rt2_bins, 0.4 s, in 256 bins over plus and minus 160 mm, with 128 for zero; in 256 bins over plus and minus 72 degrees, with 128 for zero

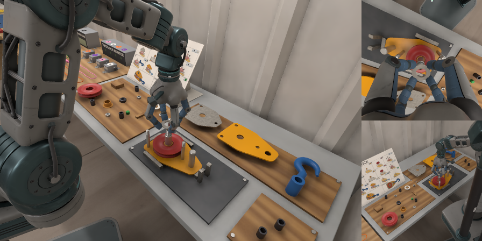R 472 33 121, -1 0 -100, 7 100 0, 40, tips 0 -31 156, 29 0 156, 0 28 157, -30 0 156. Base. Camera 252 -461 540, 38 70 -60, 90 -44 5

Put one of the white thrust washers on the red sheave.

0 129 127 126 128 128 128 215 128 128 128 128 128 128 128 128 127 128 128 128 128 128 128
